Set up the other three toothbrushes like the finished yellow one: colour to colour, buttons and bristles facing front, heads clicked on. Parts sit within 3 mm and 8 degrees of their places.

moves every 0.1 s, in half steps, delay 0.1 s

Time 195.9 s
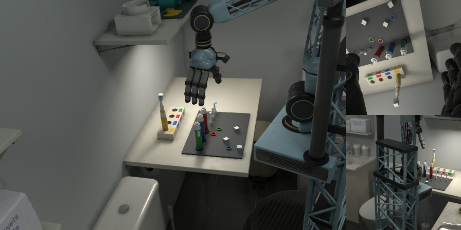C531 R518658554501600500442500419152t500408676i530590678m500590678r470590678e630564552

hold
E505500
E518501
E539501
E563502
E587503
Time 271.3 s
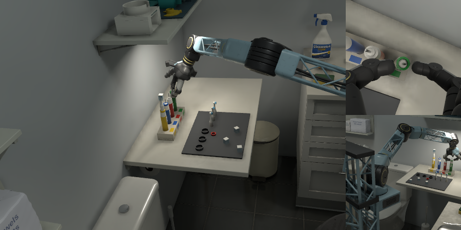C531 R478702639448585506495491599027t500474658i530621661m500524660r470620660e569623535

Ri500504496
hold
Ri500505496
Ri500503497
Ri500504496
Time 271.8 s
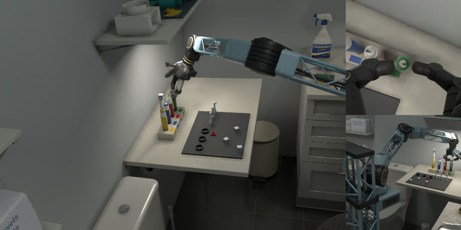C531 R478702639448585506495491599028t500473658i530623659m500525660r470624657e569623535

Ri500501499
R508498497t500498500i500501499m500502500
R525492493t500497500m500503500
R543488484500502500500
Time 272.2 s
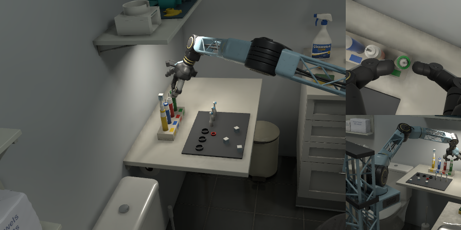C531 R479702638448585506495491599029t500473658i530625657m500525660r470624657e569622535

R555492469499506498500e507464451
R561504452498510497500e507464431
R572514433498518494500e508464407
R583518422498526491500e513462388
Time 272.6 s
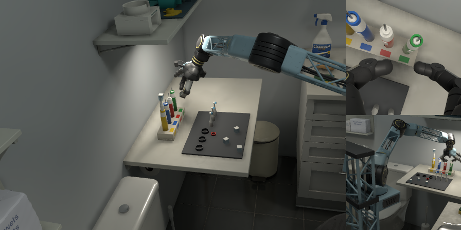C531 R491701631449585508501492600034t500470658i530624657m500528660r470624657e571615525

R587522413499532488500e516470381
R587526413497534487500e517480382
R584530413496536488500e518488387
R581530413494536489500e520494393
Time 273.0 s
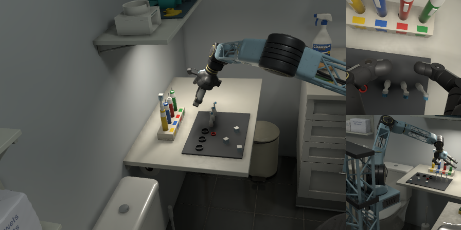C531 R509706614457589517523492597034t500470658i530625657m500528660r470624657e574608502

R578536415494536489500e519504398
R569544420494532489500e517516408
R548556429494528489500
R525560442495522491500
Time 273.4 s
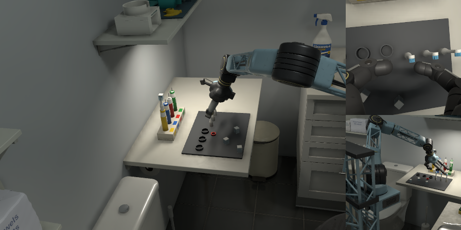C531 R525714597467592523545494589034t500470658i530625657m500528660r470624657e578607481

R507556454498514494500
R497542461498508497500e497528467
R490526462
R488516469
